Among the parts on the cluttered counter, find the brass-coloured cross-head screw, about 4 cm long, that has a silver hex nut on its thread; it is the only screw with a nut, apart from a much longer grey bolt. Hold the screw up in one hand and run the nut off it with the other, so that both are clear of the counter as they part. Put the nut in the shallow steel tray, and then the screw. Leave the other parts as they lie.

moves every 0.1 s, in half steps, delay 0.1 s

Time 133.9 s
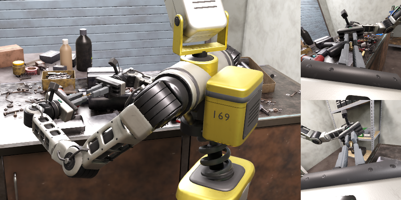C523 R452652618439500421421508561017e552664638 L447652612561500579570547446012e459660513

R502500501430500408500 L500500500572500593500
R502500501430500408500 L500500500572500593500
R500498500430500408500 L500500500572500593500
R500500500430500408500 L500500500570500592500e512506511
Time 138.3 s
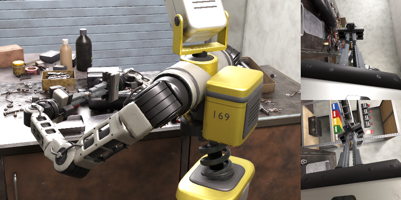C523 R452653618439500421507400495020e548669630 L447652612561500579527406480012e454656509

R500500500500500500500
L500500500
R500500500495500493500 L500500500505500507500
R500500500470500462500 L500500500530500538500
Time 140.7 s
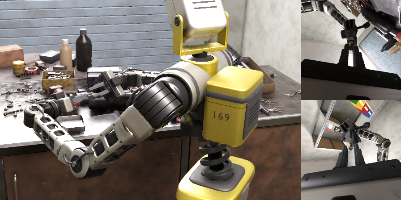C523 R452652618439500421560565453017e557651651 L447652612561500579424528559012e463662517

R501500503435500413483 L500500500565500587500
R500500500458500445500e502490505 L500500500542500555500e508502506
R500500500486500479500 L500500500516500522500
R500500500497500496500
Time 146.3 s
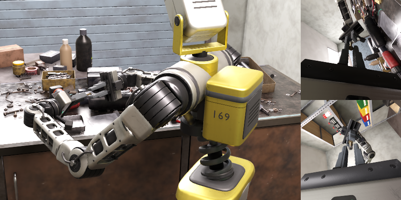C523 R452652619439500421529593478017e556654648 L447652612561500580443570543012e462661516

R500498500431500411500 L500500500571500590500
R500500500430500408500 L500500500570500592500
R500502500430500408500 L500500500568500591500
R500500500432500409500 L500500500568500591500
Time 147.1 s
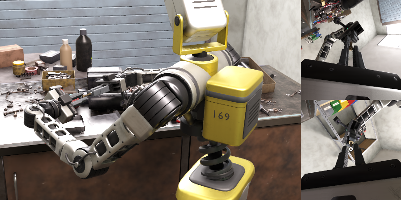C523 R452652619439500421576474441017e557644655 L447653612561500580439436547012e465663518

hold
hold
R498500499504500506500 L500500500495500493500
R498500499528500537500 L500500500472500463500
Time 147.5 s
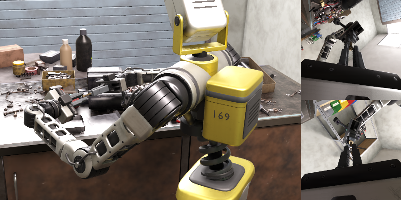C523 R452652619439500421577474441009e557644655 L447653612561500580438437547012e465663518

R500500500554500570500e499526484 L500500500446500430500
R500500500566500586500 L502498501435500413500
R500500500569500589500 L500500500432500409500
R501500498570500592500 L500500500432500409500e496500498
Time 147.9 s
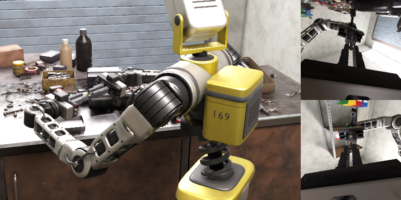C523 R452652619439500421574537443009e557648652 L447652612561500580421496561012e464662517

R498500499568500591500 L500500500431500411500
R500500500568500591500 L499500502429500410500
R500500500568502591500 L499500502429500410500
R501500498569502589500 L500500500432498409500
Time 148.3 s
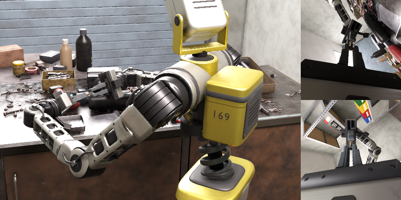C523 R452652619439499421519597485009e556655647 L447652612561500579451578538012e462661516

R499500497569500589500 L500500500431498411500e498502495
R499500497569500589500 L500500500429500410500
R500500500568500591500 L499502502430500408500
R500500500570500592500 L502500501432500409500
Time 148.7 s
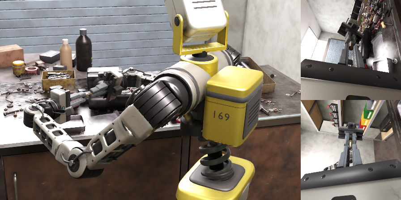C523 R452652619439500421464589528009e555658644 L447652612561500579505600496012e461661515

R500500500568500591500 L500500500431500411500
R498500499568500591500 L500500500431500411500e494496495
R498500499568500591500 L500500500429500410500
R500500500568500591500 L500500500430500408500
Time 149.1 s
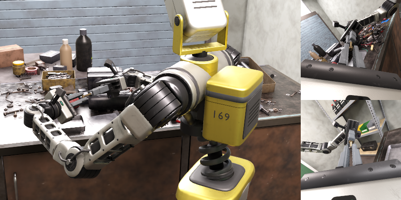C523 R452653619439500421423525559009e553662639 L447653612560500580562563453012e460661513

R500498500568500591500 L502500501432500409500
R500498500568500591500 L502500501432500409500e493496496
R498500499568500591500 L500500500432502409500
R498500499568500591500 L500500500432502409500
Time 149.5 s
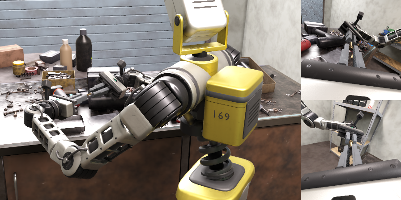C523 R452652619439500420434445550009e551666635 L447652612560500580579484440012e458659512

R498500499568502591500 L500500500432500409500
R500500500568502591500 L502500501431500411500
R500500500565500585500 L502500501435500415500e492494494
R500500500543500553500 L500500500458500445500
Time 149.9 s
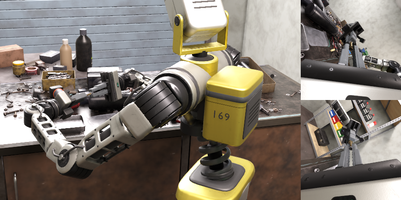C523 R452652619439499421488401510009e549668631 L447652612560500580544416467012e455658510

hold
hold
R500500500500500500500
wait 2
R501500503
R504500505
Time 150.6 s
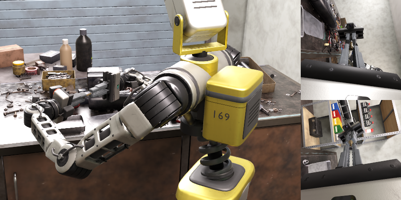C523 R452652619439500421504400497009e548669630 L447653612560500580529407478012e455657509

hold
hold
hold
hold
Le487488491
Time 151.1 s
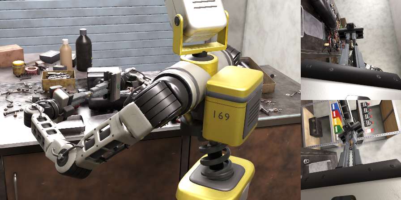C523 R453653620439500421504400497009e549669630 L447653612560500580529407478012e455657509

Le472474481
L498500499e466466478
L500500500e467464481
Le470462485
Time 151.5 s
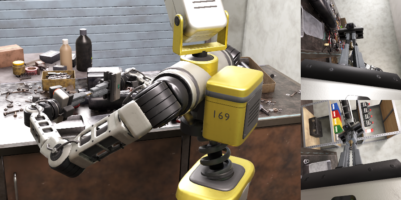C523 R453652620439500421504400497009e549669630 L447653612560500580529407478012e450653506

Le471460487
Le473460491
Le476460494
Le477458497
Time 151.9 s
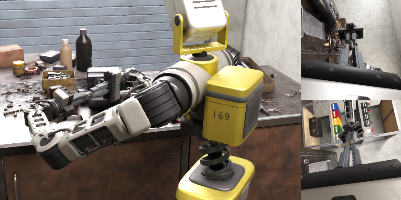C523 R453653620439500421504400497009e549669630 L447653612560500580529407478012e443642503

Le478456500
Le480458503
Le484458505
Le485456508
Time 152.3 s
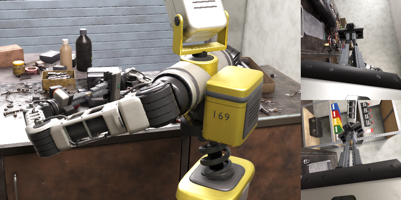C523 R453653620439500421504400497009e549669630 L447653612560500580529407478012e439633504

Le486456513
Le490458511
R504500509503500499500 L494498490e491466504
R511504522506500496500 L481500475
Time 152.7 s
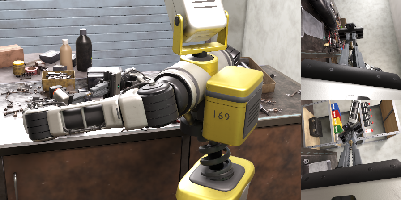C523 R453652620439500421504400497009e549669630 L447653612560500580529407478012e437626505

R509508527514500494500 L469500459498500504500
R495514522525500490500 L462504447493496510500
R486518515532500490500 L467504450489492517500
R482518509535502489500 L479506462486490522500
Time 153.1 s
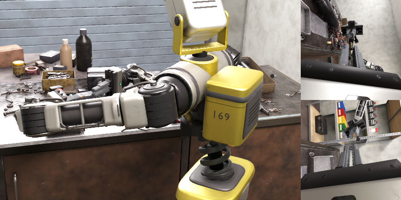C523 R453655625439514422499401483009e549664636 L440653603558506581534408482012e435620496

R482520509536502487500 L489506477485490524500
R479518510536502487500 L495506484483490525500
R479518510535502489500e478478516 L496506487483490525500
R480518508535502489500 L497506489483488525500
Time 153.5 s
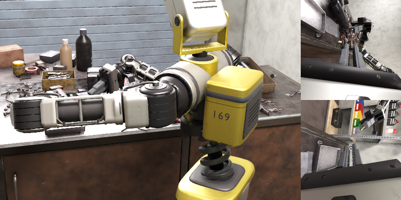C523 R449659627441539429490410459009e545659641 L438654598549525583551414495012e434611489

R480520508536500487500 L500508491485488526500
R480518508536500487500 L500506491485490526500
R480518508533502488500 L500506491483490525500
R480518508535502489500 L500506491483488525500
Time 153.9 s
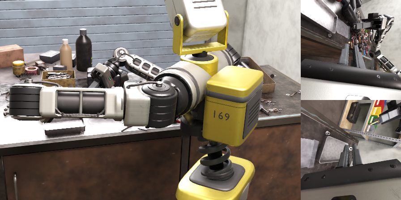C523 R445662628445559441483422439009e541655643 L438655596538540583564424508012e434604487

R479518510535502489500 L500506491485488526500
R479518510535502489500 L500506491485490526500
R480520508534502486500 L500508491483490525500
R480518508534500486500 L500508491483488525500
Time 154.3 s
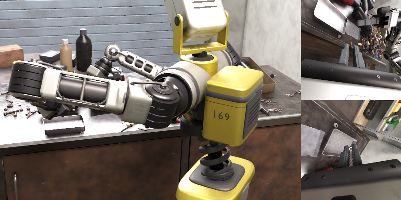C523 R441667630451578461475445420009e534649645 L438657594520557580577441523012e436587489

R480518508535500489500 L500506491483488525500
R482520509535502489500 L500506491483488525500
R483520507532502490500e466490487 L499504493485490524500
R483518507528502489500 L498504495489492521500e529454540
